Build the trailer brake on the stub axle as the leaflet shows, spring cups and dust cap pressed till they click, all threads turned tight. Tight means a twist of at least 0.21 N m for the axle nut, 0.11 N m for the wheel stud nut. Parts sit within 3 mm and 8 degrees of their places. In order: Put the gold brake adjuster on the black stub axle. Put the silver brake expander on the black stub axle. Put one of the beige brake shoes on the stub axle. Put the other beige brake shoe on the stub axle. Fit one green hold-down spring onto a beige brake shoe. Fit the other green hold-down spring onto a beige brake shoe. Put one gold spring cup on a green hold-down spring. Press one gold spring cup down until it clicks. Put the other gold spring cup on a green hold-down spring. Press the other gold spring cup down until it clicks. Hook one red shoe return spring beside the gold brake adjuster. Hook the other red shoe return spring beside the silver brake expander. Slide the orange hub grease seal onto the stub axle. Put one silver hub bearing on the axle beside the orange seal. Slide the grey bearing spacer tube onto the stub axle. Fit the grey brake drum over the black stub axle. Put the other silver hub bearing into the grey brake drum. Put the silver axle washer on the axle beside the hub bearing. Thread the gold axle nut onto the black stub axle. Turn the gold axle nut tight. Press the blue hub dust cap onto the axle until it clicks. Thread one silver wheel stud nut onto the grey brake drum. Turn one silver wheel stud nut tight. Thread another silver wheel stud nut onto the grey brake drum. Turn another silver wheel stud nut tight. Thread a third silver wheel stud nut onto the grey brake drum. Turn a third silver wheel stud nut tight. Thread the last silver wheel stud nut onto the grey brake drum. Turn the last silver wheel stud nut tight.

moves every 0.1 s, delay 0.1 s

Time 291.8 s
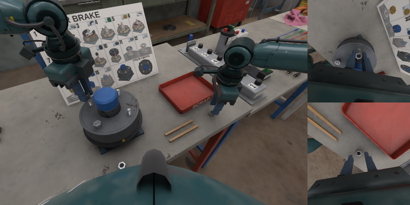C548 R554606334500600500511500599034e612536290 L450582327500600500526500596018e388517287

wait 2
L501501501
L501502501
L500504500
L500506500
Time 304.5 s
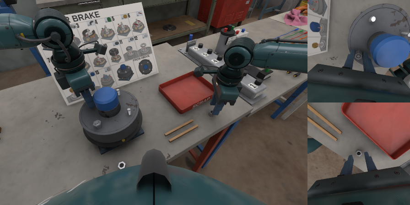C548 R554606334500600500511500599034e612536290 L450589327501600500565499424025e386525288

L500500500500445500500e499495498
L500500500500445500500
L500500500500446500500
L500500500500445500500
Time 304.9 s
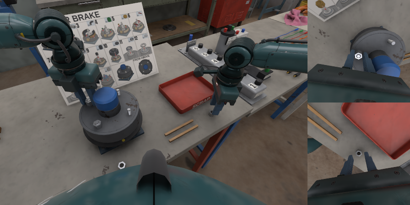C548 R554606334500600500511500599034e612536290 L450589327501600500600499496025e387524288

L500500500500445500500e502495500
L500500500499446500500
L500500500499446500500
L500500500500449501500
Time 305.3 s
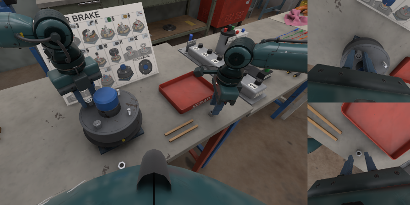C548 R554606334500600500511500599034e612536290 L450589327501600500569499572025e387522288

L500500500500469501500e501495500
hold
hold
L500500500500500500500
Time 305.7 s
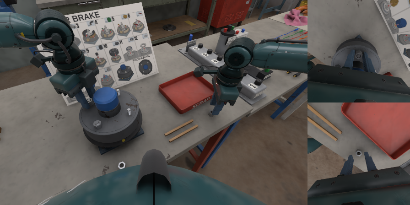C548 R554606334500600500511500599034e612536290 L450589327500600501537499593025e387521288

hold
L500500500500502500488
L500500500500513500500
L500500500500526500500
L500500500500539500500
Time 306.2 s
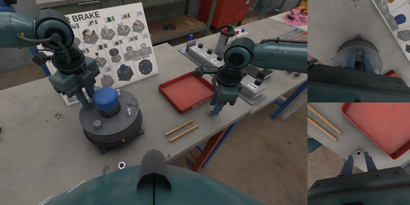C548 R554606334500600500511500599034e612536290 L450589327500600501550500587019e387521288

L500500500500549499500e499501499
L500500500500554499500
L500500500500554500500
L500500500500554500500
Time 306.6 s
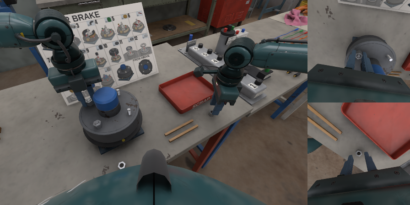C548 R554606334500600500511500599034e612536290 L450589327500600500595500530018e387522288

L500500500500555499500
L501500500500554499500e499502500
L501500500500554499500
L501500500500554499500
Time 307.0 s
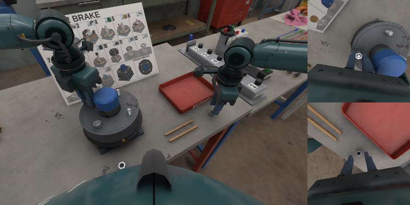C548 R554606334500600500511500599034e612536290 L450589327500600500587500450018e387524289

L501500500500555499500e500501500
L501500500500554499500
L501500500500555499500
L501500500500555499500
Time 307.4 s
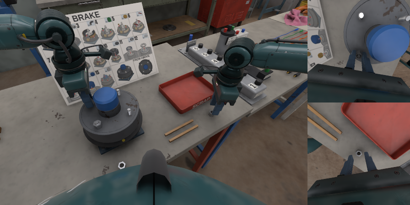C548 R554606334500600500511500599034e612536290 L450589327499600500521500402018e387525289

L501500500500554499500
L501500500500554499500e500501500
L501500499499555499500
L501500499499555499500
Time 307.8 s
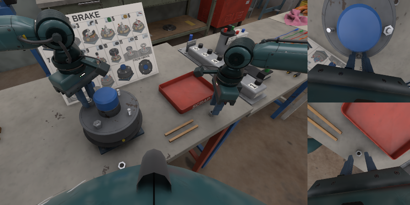C548 R554606334500600500511500599034e612536290 L450589327499600500443500418018e387527289

L501500499500555499500
L501500499500554499500e500501500
L501500499499555500500
L501500499500554500500
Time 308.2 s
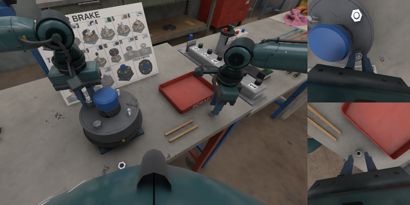C548 R554606334500600500511500599034e612536290 L450589327499600500401499488018e386528289

L500500499500554499500
L500500499500555500500e499501499
L500500499500551500500
L500500499500531500500
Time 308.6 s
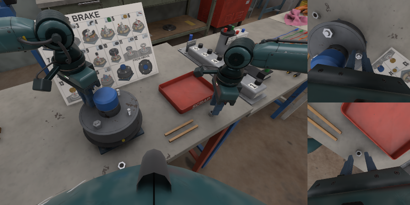C548 R554606334500600500511500599034e612536290 L450589327500600501424499565018e386529289

L500500499500510500500
hold
hold
L500500499500487500510
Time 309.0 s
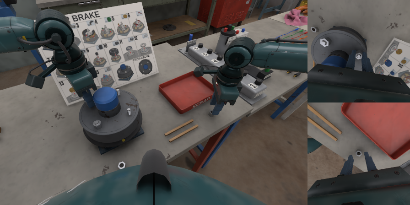C548 R554606334500600500511500599034e612536290 L450589327500600501437499578018e386529289

L500500499500473500507
L500500500499460500500e502496501
L500500501499450500500
L500500500500445500500
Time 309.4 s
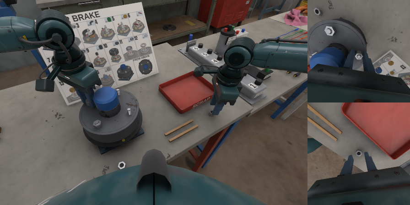C548 R554606334500600500511500599034e612536290 L450589327500600500405500532025e386528289

L500500499500445500500
L500500500500446500500e501496500
L500500500500445500500
L500500500500445500500
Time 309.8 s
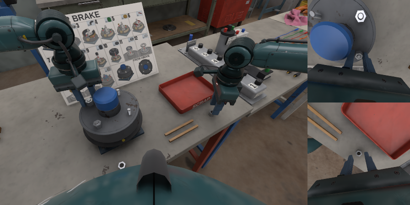C548 R554606334500600500511500599034e612536290 L450589327500600500408500460025e386528289

L499500500499446500500
L500500500499445500500e501496500
L500500500500446500500
L500500500500446501500
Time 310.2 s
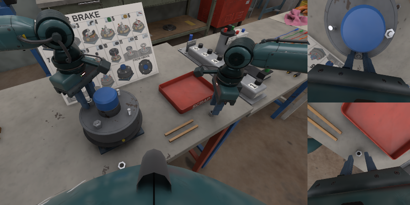C548 R554606334500600500511500599034e612536290 L450589327500600499469499405025e386527289

L500500500500446501500
L500500500500445500500e499495498
L500500500500444500500
L500500500500445500500
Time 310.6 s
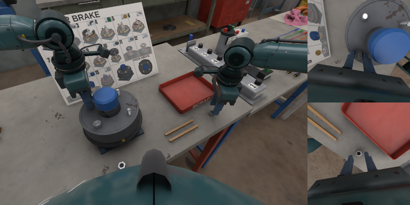C548 R554606334500600500511500599034e612536290 L450589327500600500549500413025e386526289

L500500500500446500500
L500500500500446500500e502495500
L500500500499445500500
L500499500499445500500
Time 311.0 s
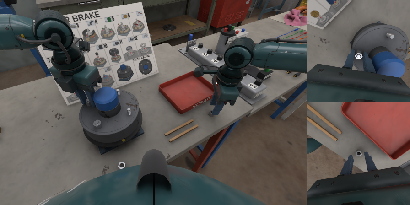C548 R554606334500600500511500599034e612536290 L450589327501600500598499478025e387524288

L500500500500446501500
L500500500500445501500e502494500
L500500500500445500500
L500500500500446500500
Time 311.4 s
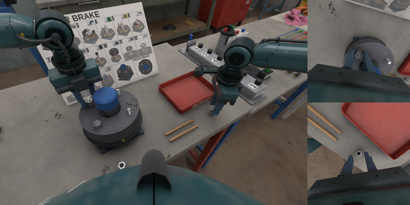C548 R554606334500600500511500599034e612536290 L450589327500600500582500558025e387522288

L500500500500449500500
L500500500500469500500
L500500500500490500500
hold
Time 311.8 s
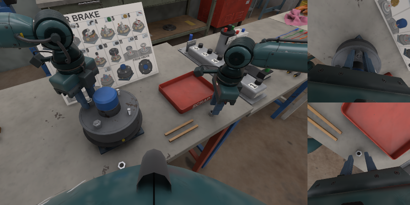C548 R554606334500600500511500599034e612536290 L450589327500600501536499593025e387521288

hold
L501500500500513500488
L501500500500527500500e501499501
L500500500500540500500
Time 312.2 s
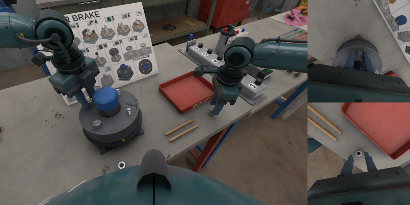C548 R554606334500600500511500599034e612536290 L450589327500600501548499588020e387522288

L500500500500550500500
L500500500500554500500
L500500501500554500500e499502500
L500500501500554499500
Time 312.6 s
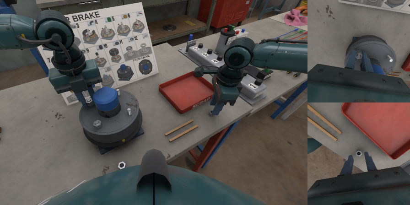C548 R554606334500600500511500599034e612536290 L450589327500600500595500532019e387523288

L500500501500555499500
L500500501501555499500e500502500
L501500501501555499500
L501500501501555499500
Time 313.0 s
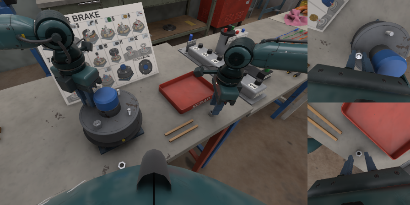C548 R554606334500600500511500599034e612536290 L450589327500600500587500451018e387524289

L501500501500556499500
L501500500500555499500e500501500
L501500500500555499500
L501500500500556499500
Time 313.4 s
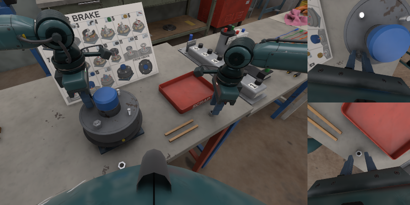C548 R554606334500600500511500599034e612536290 L450589327500600500521500402018e387525289

L501500500500555499500
L501500500500555499500e501501501
L501500499500554499500
L501500499500555499500
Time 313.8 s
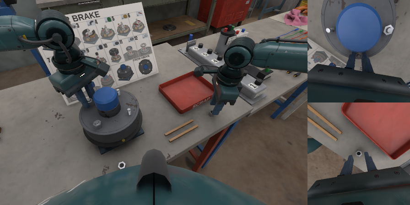C548 R554606334500600500511500599034e612536290 L450589327499600500442500419018e387527289

L501500499499556499500
L501500499500554500500e500500500
L501500499500555500500
L501500499500555500500
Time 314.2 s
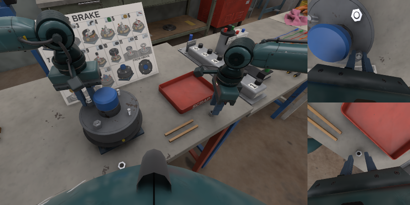C548 R554606334500600500511500599034e612536290 L450589328499600500401499489018e386528289

L500500499500554500500
L500500499500555500500e500501500
L500500499500552500500
L500500499500531500500
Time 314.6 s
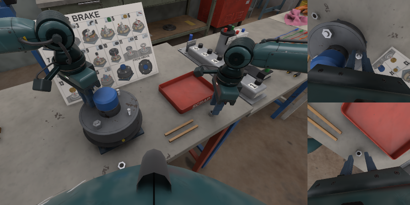C548 R554606334500600500511500599034e612536290 L450589327500600501425499566018e386529289

L500500499500511500500
hold
hold
R500502500 L500500499499487500510
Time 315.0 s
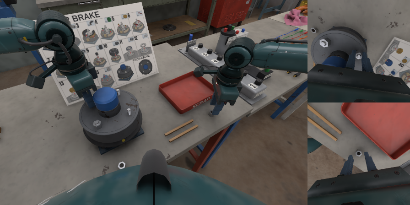C548 R554606334500600500511500599034e612536290 L450589327500600501438499579018e386529289

R500505500 L500500499499473500507
R500509500 L500500500500458500500
R499513500 L500500500500448500500e501496500
R499513500 L499500500500444500500
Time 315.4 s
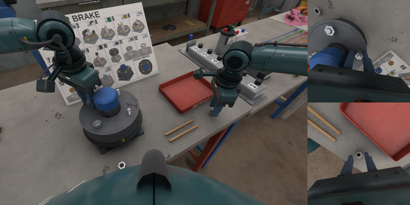C548 R554609334500600500511500599034e611537290 L450589327500600500409500540025e386530289

R500511500 L500500500500443500500
R500508500 L500500500500442500500e501497500
R500505500 L500500500500442500500
L500500500500443500500
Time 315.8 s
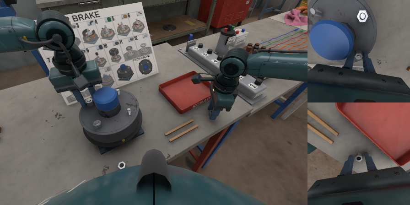C548 R554613334500600500511500599034e611539291 L450589327499600500410500456025e386528289

L500500500499443500500e501495500
L500500500499443500500
L500500500500442500500
L500500500500443500500
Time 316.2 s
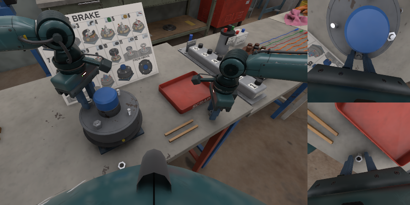C548 R554614334500600500511500599034e611539291 L450589327500600499477499403025e387526289

L500500500500443500500
L500500500500442500500e502495500
L500500500500442501500
L500499500500443501500
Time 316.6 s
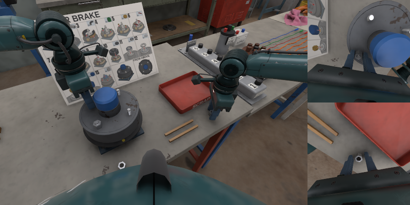C548 R554614334500600500511500599034e611539291 L450589327501600500561500420025e386526289

L500500500500443500500
L500500500500442500500e500495499
L500500500499447500500
L500500500500467500500
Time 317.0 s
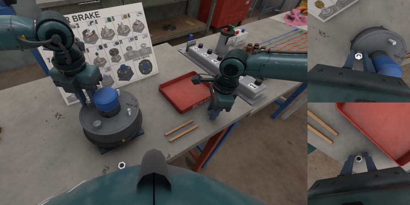C548 R554614334500600500511500599034e611539291 L450589327501600500600499505025e387524289

L500501500500489500500
L500500500
hold
L500500500500502500475
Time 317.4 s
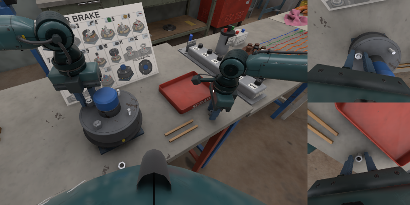C548 R554614334500600500511500599034e611539291 L450590327501600500599499514025e387524288

L500500500500513500500
L500500500500526500500
L500500500500539500500e500500500
L500500500500550499500
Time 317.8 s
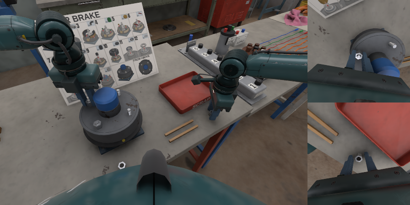C548 R554614334500600500511500599034e611539291 L450590327500600500599500487018e387525289

L501500500500555499500
L501500500501555500500
L501500500500554499500e500500500
L501500500500556499500
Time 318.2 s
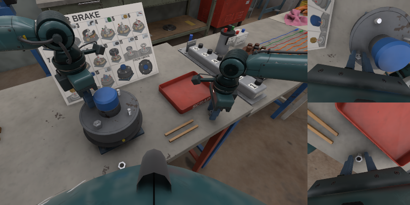C548 R554614334500600500511500599034e611539291 L450590327500600500558500418018e387526289

L501500500500556499500
L501500500500556499500
L501500500500555499500e498502499
L501500500500555499500
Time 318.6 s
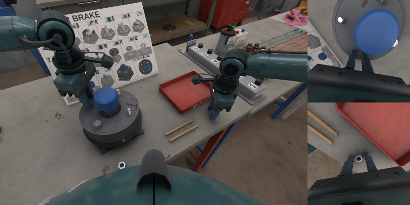C548 R554614334500600500511500599034e611539291 L450589327499600500476500403018e387527289

L501500500500555499500
L501500500500556499500e500501500
L501500499500554499500
L501500499500555499500
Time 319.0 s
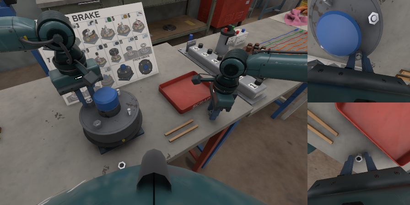C548 R554614334500600500511500599034e611539291 L450590327499600500407499462018e386527289

L501500499499555499500
L500500499499554499500
L500500499500542499500e498500498
L500500499500530500500
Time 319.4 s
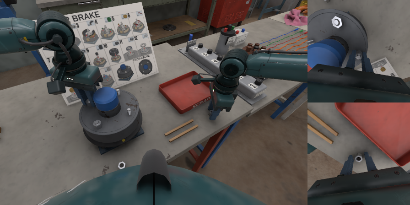C548 R554614334500600500511500599034e611539291 L450590327499600501405499531018e386529289

L500500499499523500500
L500500499499518500500
L500500499500513500500
L500500499500510500500
